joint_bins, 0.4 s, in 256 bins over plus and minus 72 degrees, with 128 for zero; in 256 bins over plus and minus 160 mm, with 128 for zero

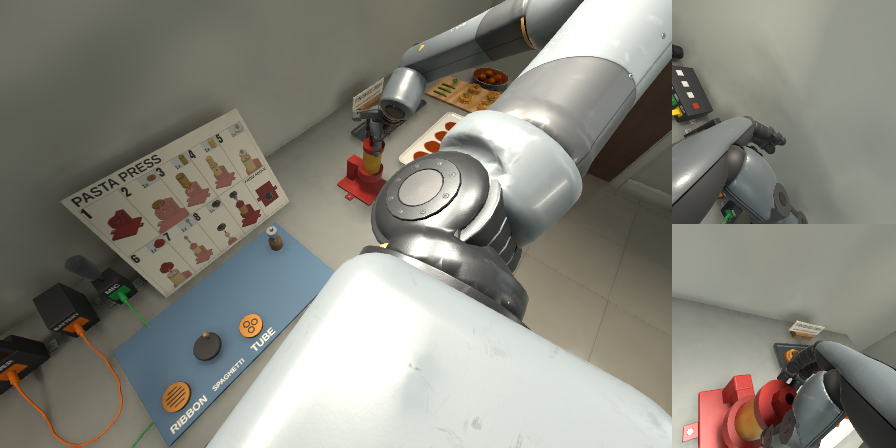R joints 58 127 -99 103 -107 26 -118, 348 -632 185, 0 0 -100, 62 -78 0, 54, tips 17 9 124, 27 80 125, 6 79 125, -13 40 64. L joints -18 50 38 127 -88 47 -94, 475 281 495, 50 -87 4, -82 -45 36, 96, tips 17 13 122, 29 -106 123, 6 -107 125, -18 -107 121. Torso joints 757. Base. Head -56 55. Camera 90 -60 681, 32 -47 -82, -83 -56 0

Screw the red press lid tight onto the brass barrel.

129 124 133 130 116 153 164 101 129 129 127 128 128 128 128 126 127 128 128 125 128 128 128 128 128 128 128 255 128 128 128 128 128 128 128 128 128 128 128 128 128 128 128 128 128 128
